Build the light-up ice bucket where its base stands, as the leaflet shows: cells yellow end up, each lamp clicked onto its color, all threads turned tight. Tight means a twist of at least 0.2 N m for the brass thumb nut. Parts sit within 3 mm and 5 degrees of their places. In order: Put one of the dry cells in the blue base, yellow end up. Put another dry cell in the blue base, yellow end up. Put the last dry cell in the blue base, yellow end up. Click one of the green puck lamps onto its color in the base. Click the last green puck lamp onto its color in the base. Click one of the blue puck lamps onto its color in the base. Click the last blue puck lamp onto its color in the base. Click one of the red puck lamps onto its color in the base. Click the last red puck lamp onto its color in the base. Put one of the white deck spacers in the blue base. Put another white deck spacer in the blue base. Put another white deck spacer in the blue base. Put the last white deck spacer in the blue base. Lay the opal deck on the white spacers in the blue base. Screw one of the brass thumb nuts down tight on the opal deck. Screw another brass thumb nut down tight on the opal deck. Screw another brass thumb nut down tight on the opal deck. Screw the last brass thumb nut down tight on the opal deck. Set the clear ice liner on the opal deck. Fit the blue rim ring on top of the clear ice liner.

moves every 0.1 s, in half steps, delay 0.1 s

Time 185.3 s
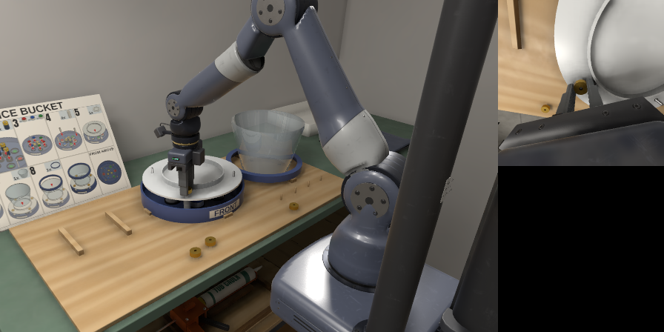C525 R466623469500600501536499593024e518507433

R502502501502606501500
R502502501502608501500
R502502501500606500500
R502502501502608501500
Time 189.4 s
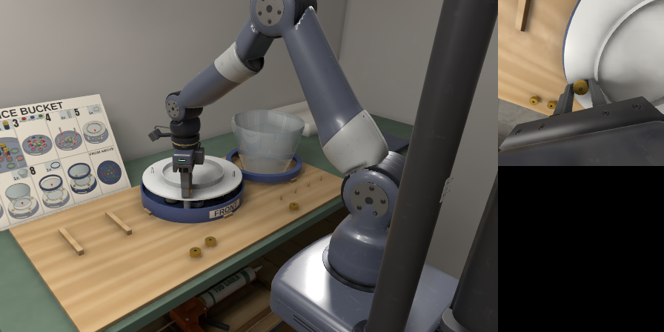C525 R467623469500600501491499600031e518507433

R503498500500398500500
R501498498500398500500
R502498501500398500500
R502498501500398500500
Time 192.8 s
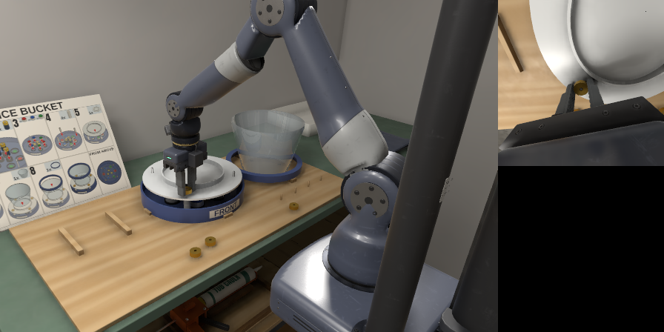C525 R466623469499600501573500569026e518507433

R504498498500606500500
R504498498500604500500
R504498498500602500500
R504498498500602500500
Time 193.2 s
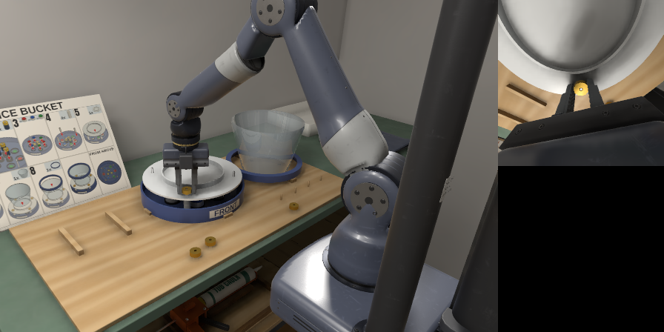C525 R466623469499600501600501506026e518507433

R503498500500604500500
R503498500500602500500
R503498500500604500500
R503498500500604500500
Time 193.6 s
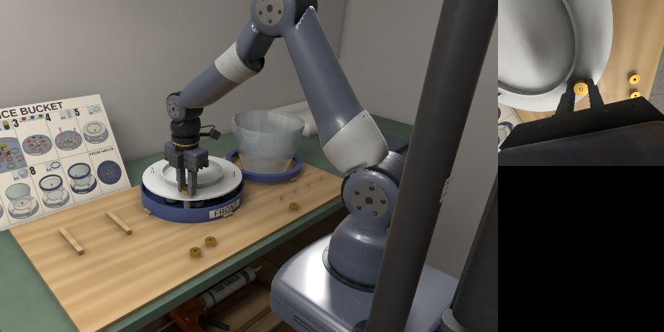C525 R467624469500600501575501433026e518507432

R503498500500604500500
R503498500500602500500
R503498500500604500500
R503498500500596500500
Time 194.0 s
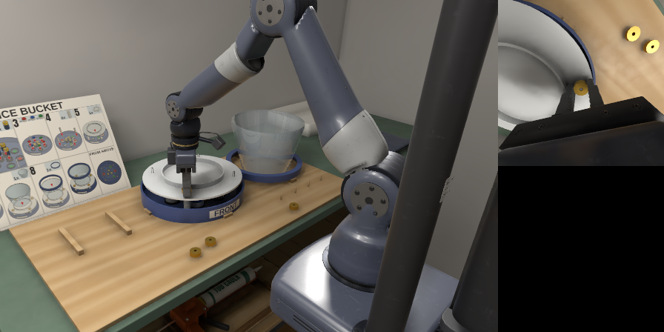C525 R467624469500600501505501400026e518507432

R503498500500560500500
R503498500500520500510
R503498500500502500505
hold
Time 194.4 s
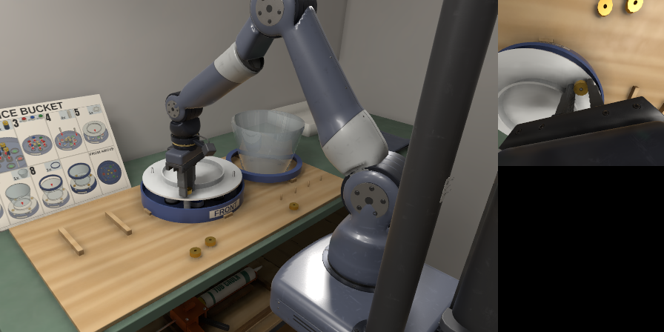C525 R467624469501600501460501408026e518507432

hold
R502498501500494500500
R502498501500458500500
R503498500500418500500
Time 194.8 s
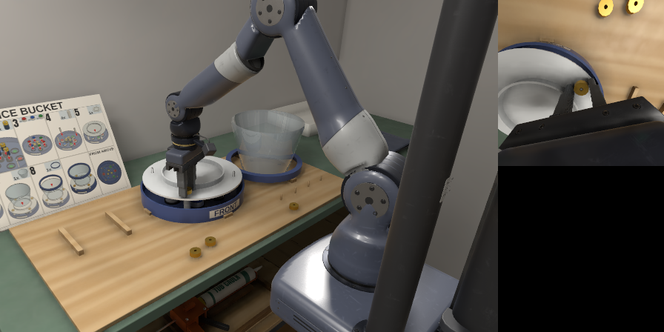C525 R467623469501600501462501407031e518507433

R501498498500400500500
R500498500500398500500
R502500501500398500500
R503500500500398500500
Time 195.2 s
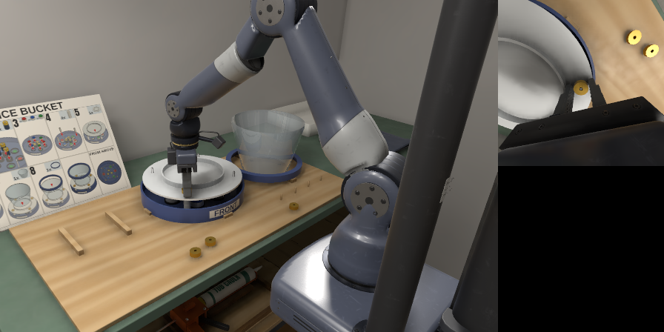C525 R467623469501600501530501405031e518507432

R503498500500398500500
R501498498500396500500
R503498500500398500500
R503498500498398499500
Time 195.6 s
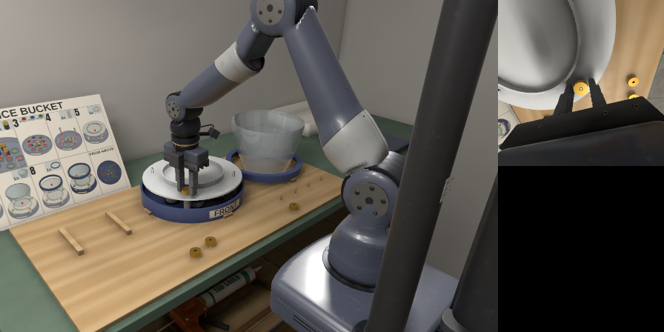C525 R466623469500600502589501454031e518506432

R503498500498398499500
R501500498500398500500
R501500498500396500500
R503498500500400500500
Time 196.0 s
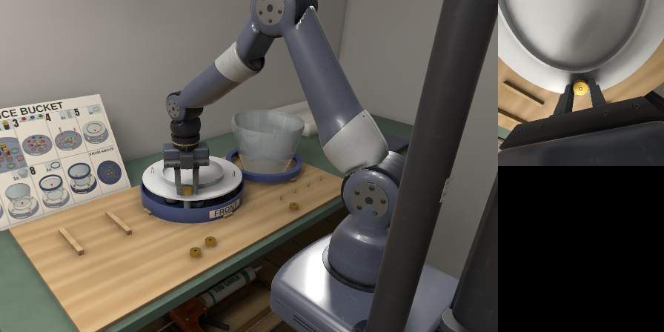C525 R467623469500600501595500530031e518506432

R503498500500398500500
R503498500498398499500
R501500498498398499500
R502500501500398500500
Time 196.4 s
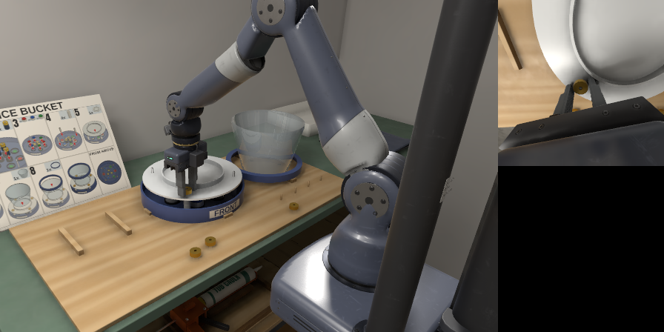C525 R467623469500600500538500592031e518507433

R502498501500396500500
R503498500500398500500
R501498498500398500500
R501498498500398500500
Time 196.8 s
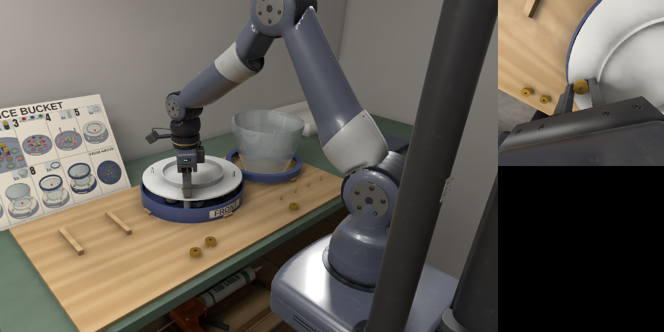C525 R467623469500600500471500596031e518507433

R502498501500398500500
R502500501500398500500
R503500500500398500500
R503498500500398500500
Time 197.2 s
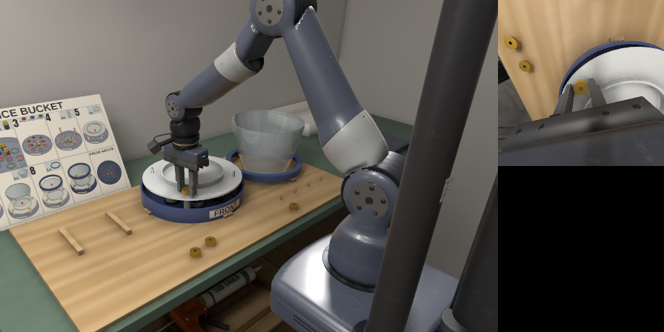C525 R467623469501600501412500547031e518507433

R503498500500398500500
R503498500500396500500
R503498500500398500500
R502498501500404500469
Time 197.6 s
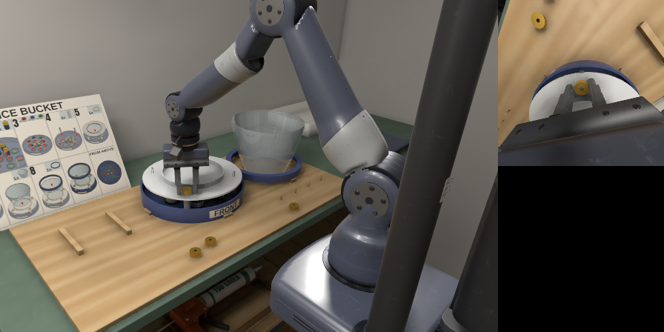C525 R467623469501600501404501471031e518507432

R500498500500436500500
R503500500500472500500
R503500500500490500500
hold
